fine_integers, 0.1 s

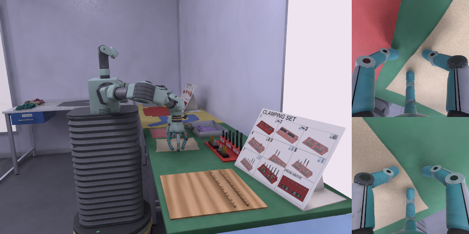R 419 -368 19, -1 -12 -99, -91 -42 6, 48, tips 0 -32 147, 28 16 147, -28 16 147. L 445 -124 19, 1 12 -99, 82 -57 -6, 49, tips 0 33 147, 28 -16 147, -28 -16 147. Base. Camera 175 -1733 486, 17 96 -20, 98 -18 -3
41937,-36849,1933,25541,-16328,804,4811,0,-3204,14698,2767,1604,14654,-2769,1633,14697,44477,-12370,1931,-26980,-13956,-1023,4874,0,3264,14662,2795,-1605,14654,-2780,-1630,14701,0,0,0

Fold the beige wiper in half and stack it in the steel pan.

41914,-36875,1871,25541,-16330,806,4831,0,-3198,14702,2757,1589,14647,-2781,1654,14696,44551,-12372,1785,-26981,-13961,-1027,4848,0,3269,14658,2759,-1575,14647,-2785,-1614,14622,1,-5,0
